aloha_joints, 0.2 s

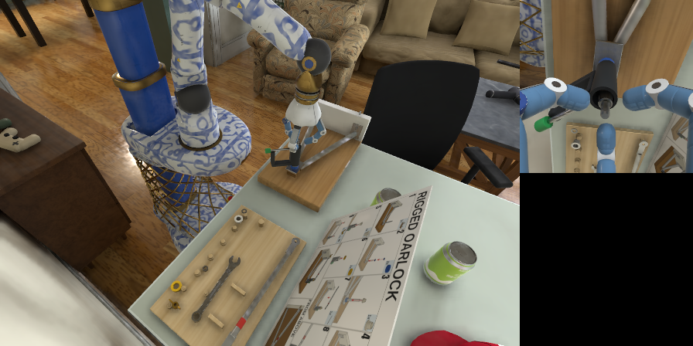R joints 35 8 38 112 -5 62 32, 431 5 910, -1 1 -100, 90 -44 -1, 33, tips 0 -24 132, 21 12 132, -21 12 131. Torso joints 394. Base. Camera 606 -550 1407, -32 59 -74, 87 49 2
[0.608, 0.135, 0.668, 1.963, -0.087, 1.084, 0.557, 0.23, 0.000, -0.024, 0.132, 0.021, 0.012, 0.132, -0.021, 0.012, 0.131, 0.394, 0.000, 0.000, 0.000]

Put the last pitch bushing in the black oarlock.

[0.644, 0.045, 0.649, 1.944, -0.024, 1.124, 0.492, 0.21, 0.000, -0.024, 0.131, 0.020, 0.011, 0.131, -0.021, 0.012, 0.131, 0.394, 0.000, 0.000, 0.000]
